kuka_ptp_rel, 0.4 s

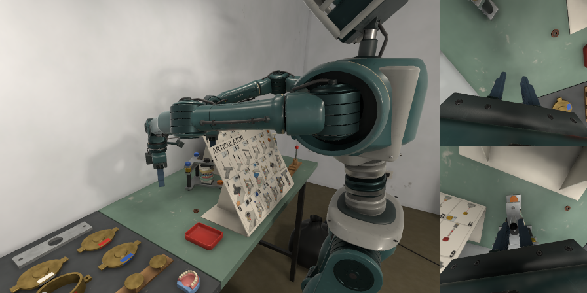R joints 93 12 -107 69 -82 77 -156, 537 -49 158, 0 -2 -100, -52 85 -1, 19. L joints 84 17 -104 46 -83 75 -99, 612 180 100, -1 0 -100, -79 61 1, 32. Torso joints 489. Base. Camera -37 729 510, 54 -78 -32, -82 -57 -1

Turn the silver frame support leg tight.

R: PTP_REL {A1 0.00, A2 0.07, A3 0.04, A4 0.03, A5 0.03, A6 0.01, A7 -0.43}
R: GRIP(1.8)
L: PTP_REL {A1 0.02, A2 0.03, A3 0.00, A4 0.07, A5 -0.01, A6 0.00, A7 0.04}
